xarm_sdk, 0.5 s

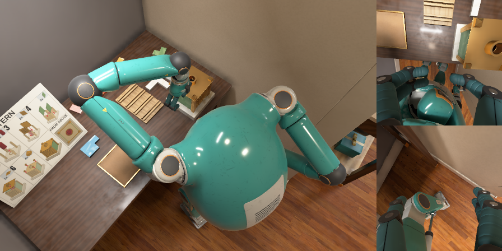R 36 -259 577, 40 -1 -91, -54 -81 -23, 126, tips 0 -75 146, 12 74 147, -12 74 147. L 282 27 1042, 1 1 -100, 31 -95 0, 36, tips 0 27 129, 12 -26 130, -12 -26 131. Base. Camera -189 354 2012, 34 -27 -90, -58 -81 3
right.set_servo_cartesian([36.0, -258.5, 577.0, -166.1, -19.6, -38.4])
right.set_gripper_position(850)
right.move_thumb(0.0, -75.0, 145.6)
right.move_index(11.5, 73.7, 146.7)
right.move_middle(-11.5, 73.7, 146.7)
left.set_servo_cartesian([282.4, 26.6, 1042.1, -179.7, -0.5, 18.3])
left.set_gripper_position(241)
left.move_thumb(0.0, 26.9, 129.5)
left.move_index(11.5, -26.0, 130.5)
left.move_middle(-11.5, -25.9, 130.5)
base.move(0.0, 0.0, 0.0)

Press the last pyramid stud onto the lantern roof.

right.set_servo_cartesian([36.0, -258.8, 576.8, -166.1, -19.5, -38.4])
right.move_thumb(0.0, -74.9, 145.6)
right.move_index(11.5, 73.6, 146.8)
right.move_middle(-11.5, 73.6, 146.8)
left.set_servo_cartesian([280.6, 28.1, 1042.6, -179.4, -0.3, 18.3])
left.set_gripper_position(242)
left.move_thumb(0.0, 27.1, 129.5)
left.move_index(11.5, -26.1, 130.4)
left.move_middle(-11.5, -26.0, 130.5)
